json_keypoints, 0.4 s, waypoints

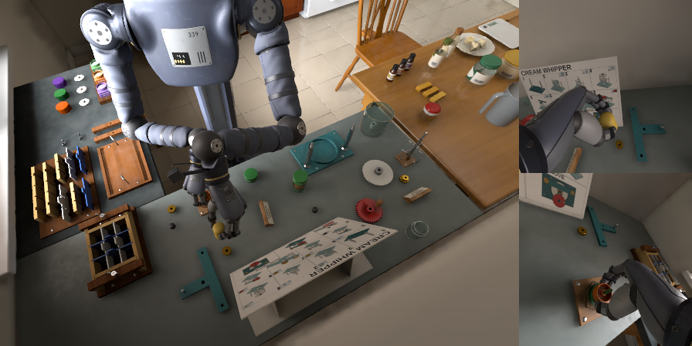R 416 -13 799, 0 0 -100, 95 -31 0, 32, tips 15 22 124, 24 69 126, 6 69 125, -10 43 56, -22 42 51. L 609 74 992, 29 -31 -91, -72 -69 0, 25, tips 17 -25 124, 23 -63 125, 7 -65 125, -10 -43 56, -22 -42 51. Base. Camera 835 191 1655, -50 -1 -86, 5 100 -4
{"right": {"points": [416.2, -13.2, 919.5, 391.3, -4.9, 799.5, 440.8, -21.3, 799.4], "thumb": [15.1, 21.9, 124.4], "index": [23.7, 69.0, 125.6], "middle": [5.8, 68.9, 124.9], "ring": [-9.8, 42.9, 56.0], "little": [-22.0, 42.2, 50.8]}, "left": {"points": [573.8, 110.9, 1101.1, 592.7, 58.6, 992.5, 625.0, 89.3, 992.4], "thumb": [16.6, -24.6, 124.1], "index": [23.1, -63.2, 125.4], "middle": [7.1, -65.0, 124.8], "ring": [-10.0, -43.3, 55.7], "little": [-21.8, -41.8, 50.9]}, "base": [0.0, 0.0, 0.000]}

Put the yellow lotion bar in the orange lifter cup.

{"right": {"points": [416.7, -13.1, 920.4, 385.8, -15.5, 800.5, 447.2, -11.2, 800.4], "thumb": [15.1, 17.5, 124.5], "index": [23.9, 75.2, 125.7], "middle": [5.6, 74.1, 125.0], "ring": [-9.7, 41.4, 58.0], "little": [-21.4, 41.3, 51.4]}, "left": {"points": [573.8, 110.5, 1101.1, 598.2, 63.4, 992.5, 619.6, 83.8, 992.5], "thumb": [17.4, -39.6, 120.1], "index": [21.8, -55.7, 123.3], "middle": [6.8, -58.3, 122.2], "ring": [-10.2, -43.6, 55.5], "little": [-21.4, -41.7, 50.9]}}
